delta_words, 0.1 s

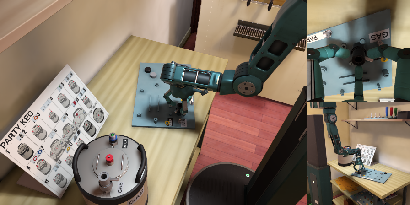R 118 855 766, 1 100 0, -76 1 -65, 39, tips 0 -28 136, 24 14 136, -24 14 136. Base. Camera 1705, 0 73 68, 100 0 0

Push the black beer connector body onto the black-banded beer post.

R down 1 tipaway 0 open 1t500501499i500500500m500500500 B500500500
